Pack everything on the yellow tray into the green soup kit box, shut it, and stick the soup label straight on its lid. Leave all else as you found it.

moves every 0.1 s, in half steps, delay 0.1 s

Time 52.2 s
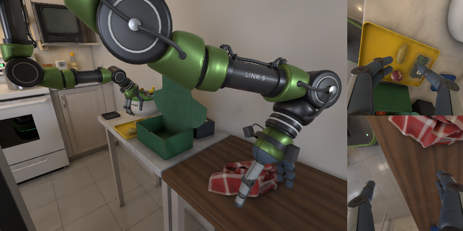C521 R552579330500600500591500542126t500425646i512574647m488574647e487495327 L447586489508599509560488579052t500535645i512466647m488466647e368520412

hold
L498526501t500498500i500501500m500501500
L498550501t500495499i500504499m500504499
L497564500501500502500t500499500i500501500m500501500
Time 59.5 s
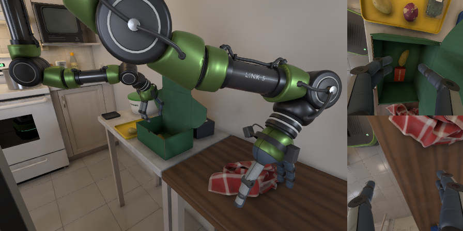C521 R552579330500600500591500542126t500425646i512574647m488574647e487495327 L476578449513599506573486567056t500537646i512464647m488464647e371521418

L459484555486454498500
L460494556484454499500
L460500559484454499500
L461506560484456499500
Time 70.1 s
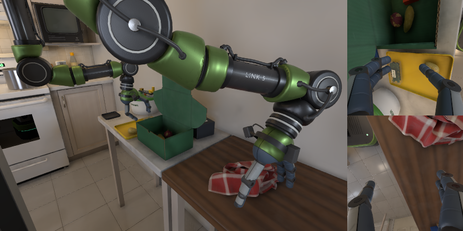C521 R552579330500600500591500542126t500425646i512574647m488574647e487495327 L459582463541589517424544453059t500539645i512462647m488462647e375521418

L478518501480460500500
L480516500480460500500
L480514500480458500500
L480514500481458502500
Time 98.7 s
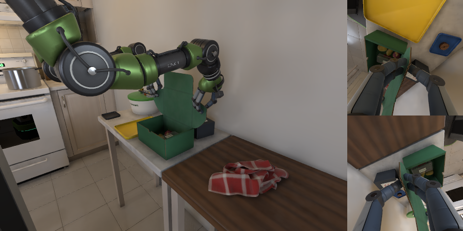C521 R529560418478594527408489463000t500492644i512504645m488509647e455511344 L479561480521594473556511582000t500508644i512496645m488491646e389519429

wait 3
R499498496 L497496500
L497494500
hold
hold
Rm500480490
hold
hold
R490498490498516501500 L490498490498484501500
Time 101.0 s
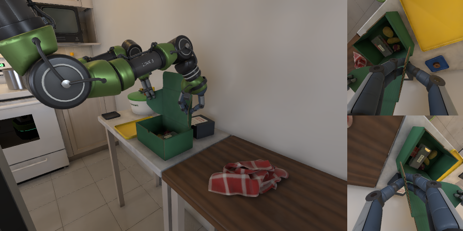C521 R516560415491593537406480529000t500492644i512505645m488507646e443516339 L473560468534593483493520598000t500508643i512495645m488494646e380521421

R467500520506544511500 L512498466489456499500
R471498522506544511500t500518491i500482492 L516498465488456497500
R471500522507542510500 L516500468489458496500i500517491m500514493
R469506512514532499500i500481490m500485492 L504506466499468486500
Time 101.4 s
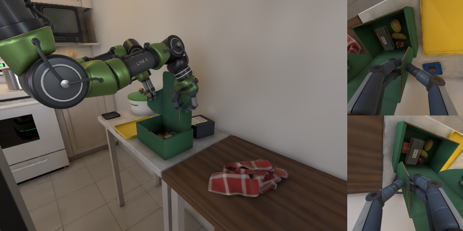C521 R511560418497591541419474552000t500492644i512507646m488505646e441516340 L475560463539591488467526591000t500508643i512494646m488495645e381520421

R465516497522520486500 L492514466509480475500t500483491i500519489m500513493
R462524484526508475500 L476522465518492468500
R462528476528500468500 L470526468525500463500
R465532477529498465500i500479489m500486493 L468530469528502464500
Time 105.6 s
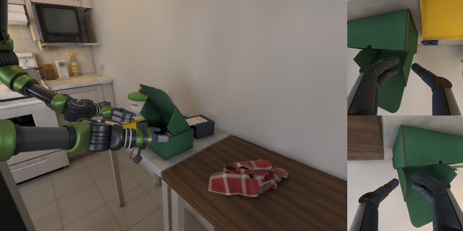C521 R489577397547533582413500550025t500478646i512520647m488520646e409517296 L451577446590533528470500596025t500522645i512479647m488480646e335511426

hold
hold
R500500500 L499500498
R500502500 L499502498
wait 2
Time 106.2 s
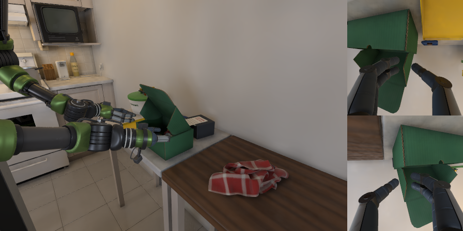C521 R489578398547533582413500550025t500478646i512520647m488520646e409517296 L450578446590533528470500596025t500522645i512479647m488480646e335511426

hold
R490484503504508512500t500496500i500504500m500504500 L495480509490506510500t500504500i500496500m500495500
R478470507508514524500t500495500i500505500m500505500 L489462519480510520500t500510500i500489500m500489500
R469458512513520533500m500505500 L488454524475512524500t500510500
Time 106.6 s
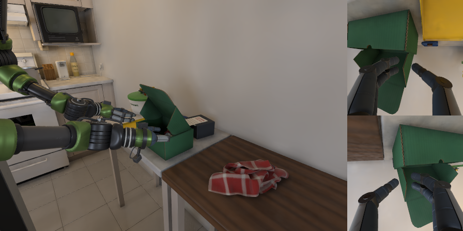C521 R489576398548533581415497552028t500477646i512522647m488522646e409517296 L450577447589537526472502596028t500524645i512478647m488478646e334511425

R465458514515522536500i500503500 L493456523479512519500
R467458516516524538500 L499464521481512515500
R471458518515524539500 L504468525484510512500
R474458522515524536500 L510472530485510514500
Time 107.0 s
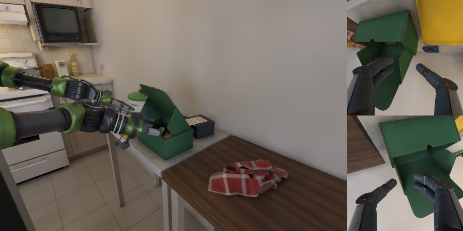C521 R483569400551537578425474562035t500473646i512525647m488525646e412516292 L449570451585550514478512597046t500532646i512469647m488469646e328507409

R474458525515524536500 L514474535487510513500
R475458527517524535500 L515476536485510514500
R475458527517524535500 L519478538484510515500
R475456527516524533500 L529478548479512519500
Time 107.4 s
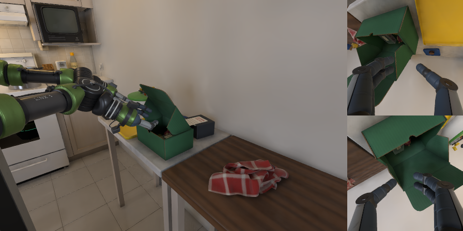C521 R479562404554541573443454568035t500473646i512526647m488525646e415517293 L451566457582557505481518597046t500532646i512469647m488469646e334508397

R475456527517526532500 L545478561471516522500
R475456530517526532500 L558480569468520524500
R476458528517526532500 L566484570465522524500
R476458528517526532500 L572488564465522524500
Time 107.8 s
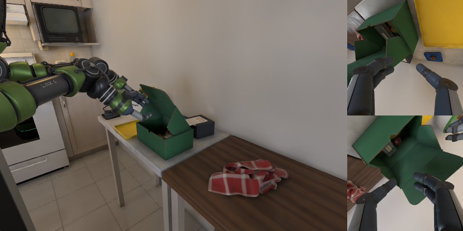C521 R475555409557544569464438569035t500473646i512526647m488525646e418518298 L459563467574567488486532594046t500532646i512469647m488469646e352515399

R476458528519528531500 L577492554465522524500
R476456528520528530500 L580498539465522524500
R476456528520528530500 L583504522465522524500
R480458530520528530500 L584512504465522524500
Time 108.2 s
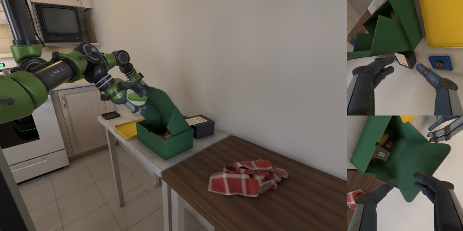C521 R471548414560547565488425566035t500473646i512526647m488525646e420519304 L472562475561571465493549587046t500532646i512469647m488469646e375521417

R483458533520530530500 L585522485464520522500
R487460535521530527500 L584532471464520522500
R489462539521530527500 L581540458464520522500
R493464543521530527500 L578546450465522520500
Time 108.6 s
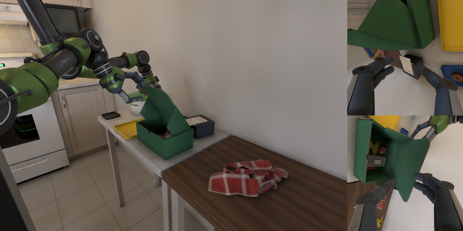C521 R468541420563550560513418556035t500473646i512526647m488525646e422520313 L486567473546568443495566575046t500532646i512469647m488469646e393518434

R497464545522530526500 L574550445465520520500
R499468544521528524500 L565550443466520518500
R500470540520526523500 L556550442469516516500
R500478530515520516500 L539540450477514513500
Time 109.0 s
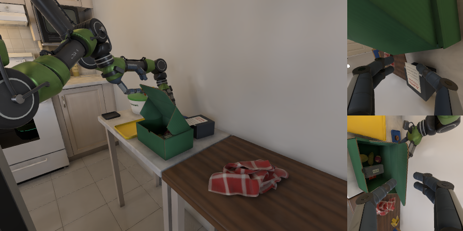C521 R468535428565553555534416541035t500473646i512526647m488525646e423521323 L499575463530558424495580560046t500532646i512469647m488469646e412509445

R501486517509512511500 L521524469486506508500
R499492506504506505500
hold
hold
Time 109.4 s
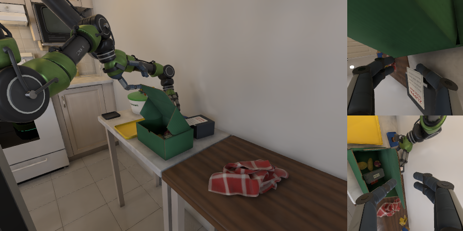C521 R469533431565554552543416534035t500473646i512526647m488525646e424520329 L503579458524553418494585553046t500532646i512469647m488469646e424501450

hold
R499500498
hold
R504510502498500501500t500503500i500498500m500499500 L496500495
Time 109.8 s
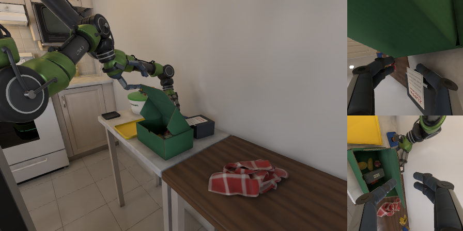C521 R468533431566554552542416534035t500473646i512526647m488525646e424520329 L503579458524553419494585553046t500532646i512469647m488469646e424501450

R513526510495500506500t500510497i500492498m500493498 L491502492
R521538514493500508500t500503499i500498499m500498500 L487504490
R522542516495500506500t500510497i500491498m500492498 L486504488
R519540515496500505500t500497501i500501501m500500501 L486504488
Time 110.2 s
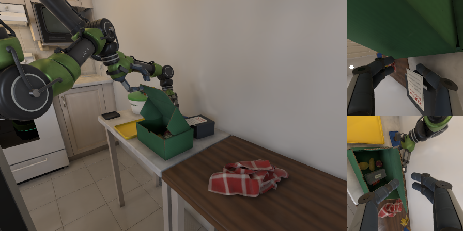C521 R471538433564558551545418536025t500479644i512521646m488522646e425520331 L502580457524553419494585553046t500532646i512469647m488469646e423502449

R519538515t500504500i500497500m500497500 L486504488498500501500
R514528512t500495502i500503501m500502501 L489504489
R509516505m500502501
L496500495
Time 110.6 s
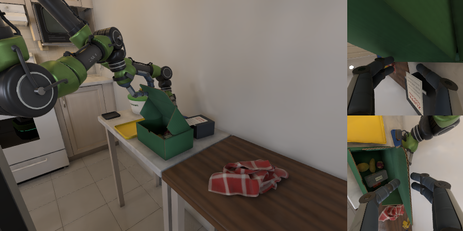C521 R474544436563560550547420537023t500480645i512520646m488520646e426519333 L500581456524552418493585552046t500532646i512469647m488469646e421504448

R500500497
Rt500505500i500496500m500495500
Rt500505500
Rt500505500
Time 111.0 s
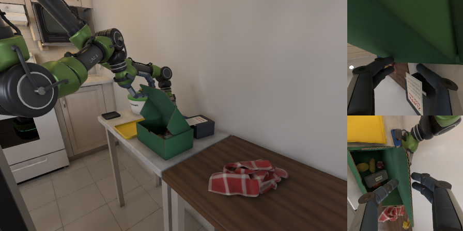C521 R474544436563560550547420537024t500479646i512520646m488520647e426519334 L500581456524552418493585552046t500532646i512469647m488469646e420504448

Rt500505500i500496500m500495500
Rt500505500i500496500m500495500
Rt500505500i500496500m500495500
Rt500505500i500496500m500495500
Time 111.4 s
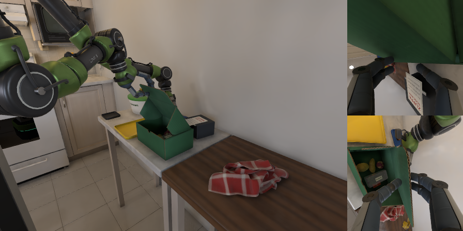C521 R474544436563560550547420537012t500485646i512515646m488514647e426519334 L500581456524552418493585552046t500532646i512469647m488469646e420504448

Rt500505500i500496500m500495500
Rt500505500i500496500m500495500
Rt500505500i500496500m500495500
Rt500505500i500496500m500499500
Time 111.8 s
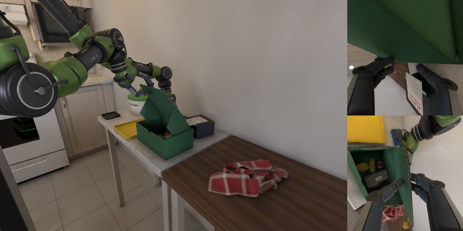C521 R474544436563560550547420537002t500491646i512510646m488509647e426519334 L500581456524552418493585552046t500532646i512469647m488469646e420504448

Rt500500499i500495500
Rt500505498i500498499m500495498
Rt500513494i500491496m500487495
Rt500521489i500486493m500482492
Rt500523487i500483492m500480491
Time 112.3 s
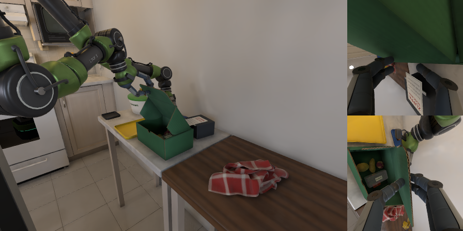C521 R474544436563560550547420537000t500493645i512509646m488508647e426519334 L500581456524552418493585552046t500532646i512469647m488469646e420504448

Rm500480490
Rt500521488i500483492
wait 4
R498496497 L498496497
hold
hold
hold
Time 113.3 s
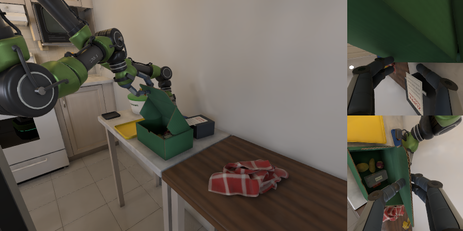C521 R474544436563560550547420537000t500494645i512508646m488508647e426519334 L500581456524552418493585552046t500532646i512469647m488469646e420504448

R499500496510500487500
R499500496519500475500
R498502494526500468500
R498502497529500465500
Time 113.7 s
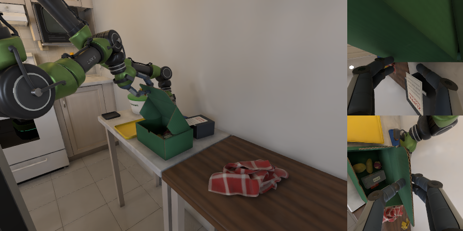C521 R474544436566554552542416534000t500494645i512508646m488508647e425520331 L499581456524552418493585552046t500532646i512469647m488469646e420505448

R498502497530500464500 L499498498498498501500
R498502497530500464500 L499498498497498502500
R496506495530498464500t500519489i500481490m500479489 L500498500495498504500
R496510495529498462500 L500498500495498504500
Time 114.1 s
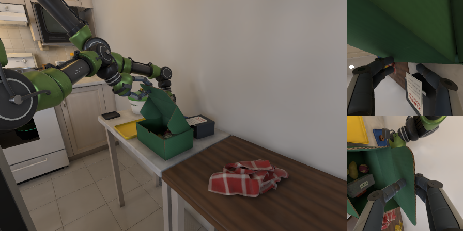C521 R475544436575530559523405518000t500494644i512509647m488509648e423521321 L499581456524552418492585552046t500532646i512469647m488469646e420504448

R494512495529500462500 L499498498495496504500
R494514495530500464500 L499498498
R494516495530500464500 L499498498497496502500
R494518495530498464500 L499500498497498502500
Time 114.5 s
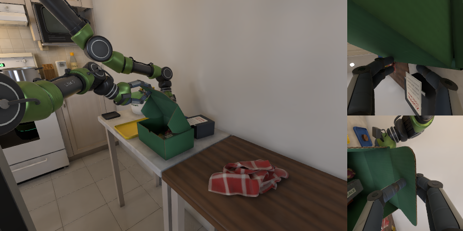C521 R474546435579504562503400502000t500494644i512510647m488509648e422521315 L500581456525550417490587549047t500532646i512468647m488469646e422503449

R494520495529498462500
R494522495529498462500t500519491i500480489 Li500501500
R494522495529500462500
R495524496530498464500
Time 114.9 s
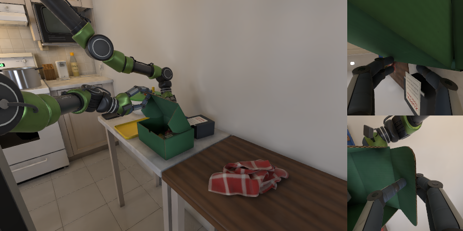C521 R474549435576477560482403486000t500494644i512510647m488509648e422521316 L500581456525549416488587548046t500532645i512468647m488469646e423502450

R495528496527498469500
R496534498520498477500
R499542498508498491500
R503546500495500506500t500518491m500477488
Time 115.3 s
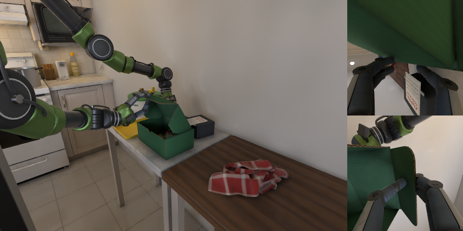C521 R473554434570455556465410472000t500495644i512510647m488509648e423521323 L500581456525549416488587548047t500533646i512469647m488469646e423502450

R508546504483500521500 Lt500499500
R510540507478500527500 L498498497502500499500
R509528505481500522500
R504514502m500480490 Lt500498500
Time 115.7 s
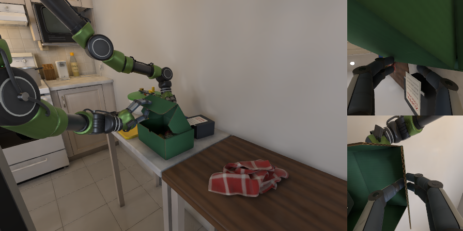C521 R474561435573464558472407477000t500494645i512508646m488508647e423520325 L500581456525549417489587548047t500533646i512469647m488469646e423502450

hold
hold
Rt500521489i500484492
Lt500498500
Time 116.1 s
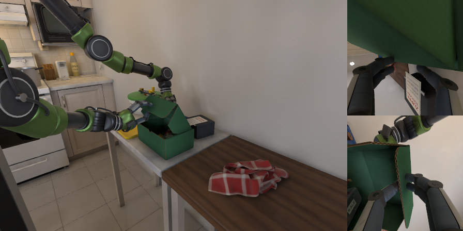C521 R474563436574470560476405481000t500493646i512507645m488508646e423520324 L500581456525550417489587549047t500533646i512469647m488469646e422502450

R502502499498500504500t500511495i500491497m500490496 L498498497500502500500t500497500
R502506499495500506500t500500499i500499500m500499500 L498498497502502499500
R502508499493500510500t500499500i500501500m500501500
R502508499491500512500t500498500i500502500m500502500 L498498497502502499500
R499508498491500512500t500500499i500500499m500500499 Lt500498499
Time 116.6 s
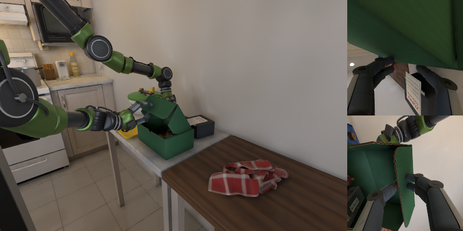C521 R474564436575474560480403484002t500491646i512510646m488510647e423521324 L500581456525550417490586549046t500532646i512469647m488469646e422503449

R499510498491500512500t500499499i500500499m500500499 L496498495502502499500
R499510498491500512500t500491499i500507499m500506499 Li500499500
R499510498490500513500t500488500i500513500m500511500
R499508496488500514500t500491500m500508499 L498498497502500499500i500499500
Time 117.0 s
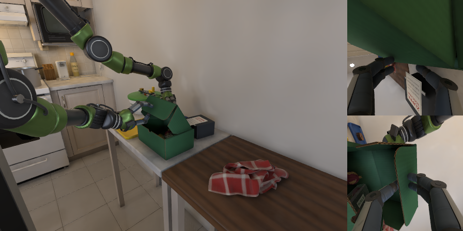C521 R474566436577482561486402488011t500486645i512515646m488515646e423521322 L500581456524551417491586550045t500532645i512469647m488469646e422503449

R498508497487500515500t500492500i500514500m500511499 Lt500499500
R496508495487500515500t500493500i500513500m500510499
R496508495486500518500t500494500i500512500m500508500
R496508495486500518500t500494500i500508500m500507500 L496498495502502499500
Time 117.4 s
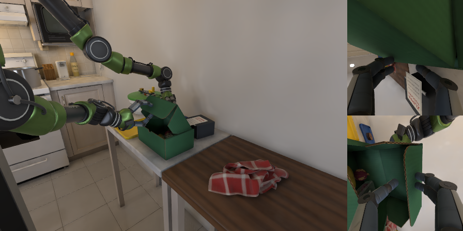C521 R474568435578493562494400496037t500476645i512530646m488529646e423521321 L500581456525551418491586550045t500532645i512469646m488469646e421503449

R496506495485500519500i500500501 Lt500500501
R496506495481500522500i500495501m500501501 Lt500500501
R495506494476500528500m500499501 L496500495503502498500t500501500
R494504492473500534500i500493500m500497501
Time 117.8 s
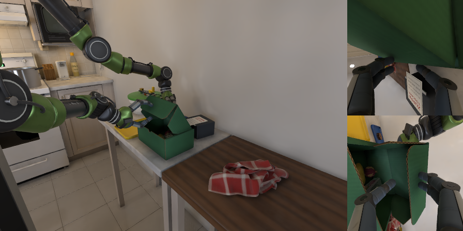C521 R473570435578507562506400505047t500471645i512535647m488535646e423521320 L500581456524551418492586551046t500532646i512469646m488469646e421504448

R492504493472498536500i500492500m500496501 L496500495506504498500t500500499
R491504492471498538500i500491499m500496500 L495500494508504497500i500499500
R490504490471498538500i500491499m500495500 L495500494509506495500
R487508490469500539500i500492499m500496500 L495500494511506491500
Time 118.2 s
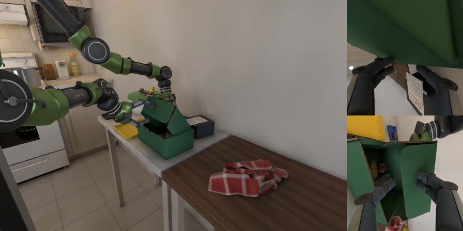C521 R472571434574532559525405521043t500471645i512532647m488531647e423521320 L499581455524554419494584554046t500532645i512469646m488469646e420505447

R483514488469500539500i500493499m500496500 L494500492514508489500
R480522487472500536500 L493500490522510486500
R479532486478498530500i500501500 L491500489527512482500
R479542486484498522500 L490502487530512480500
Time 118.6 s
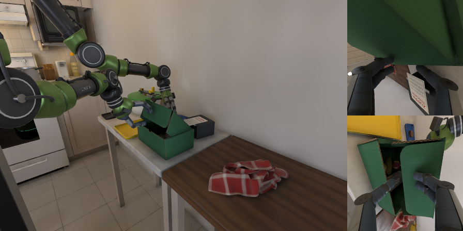C521 R470574431565556551543417535038t500471645i512524646m488528646e424520324 L499581455524560423502579562046t500532645i512468646m488469646e416508444

R479548486491498515500i500503501 L489504489531512478500t500501501i500500501
R482550486495500509500 L489504489533510477500
R481550485m500501501 L489506489533510477500
R483542488i500503500m500502501 L489506489527508482500
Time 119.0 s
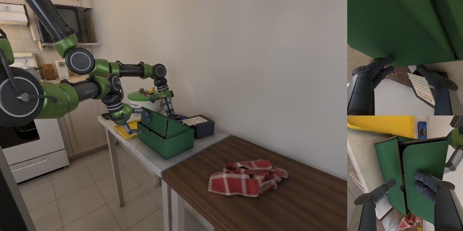C521 R467582429561563548549423540038t500471645i512526646m488526646e424520326 L498581454528569433516565574047t500533646i512468647m488469646e407513437

Rm500503501 L490506490517504489500i500501500
R493510498i500504501
R497500500501498502500i500504501m500504501 Li500501500
R497498500i500504501m500505501
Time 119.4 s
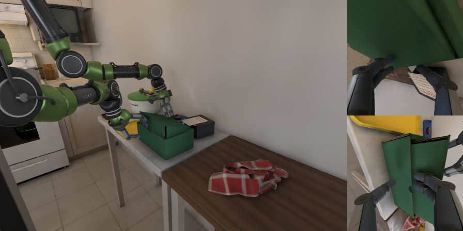C521 R465587428561564547550423540038t500471645i512526646m488526646e424520325 L497582453531573440521557580047t500533646i512468647m488469646e401516432

Ri500504501
R496494498m500506501
R484474482501500504500i500505501 L498504497500502500500
R474448467503502510500
R489418456507504522500i500502500m500503500 L500504497500502500500
